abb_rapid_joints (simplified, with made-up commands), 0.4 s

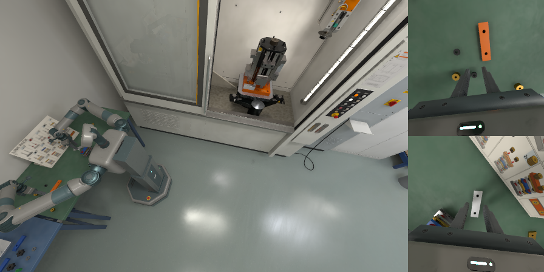R joints 98 21 -106 94 -84 76 33, 623 -67 47, 0 0 -100, 61 -79 0, 44. L joints 108 53 -123 95 -80 72 -54, 620 398 50, -1 -1 -100, -100 1 1, 37. Torso joints 686. Base. Camera -731 395 1460, 5 -52 -85, -98 -18 5
T_ROB_R: MoveAbsJ [97.5,21.5,-106.4,93.7,-83.7,75.8,32.8], v10, fine, tool0;
T_ROB_R: g_MoveTo 43.6;
T_ROB_L: MoveAbsJ [108.3,53.2,-122.6,94.9,-79.9,71.5,-53.8], v10, fine, tool0;
T_ROB_L: g_MoveTo 36.5;
Set_torso [686.0];
Set_base [0.0,0.0,0.0];

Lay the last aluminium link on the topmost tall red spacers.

T_ROB_L: MoveAbsJ [107.4,54.4,-122.4,91.0,-80.0,71.9,-58.4], v100, fine, tool0;
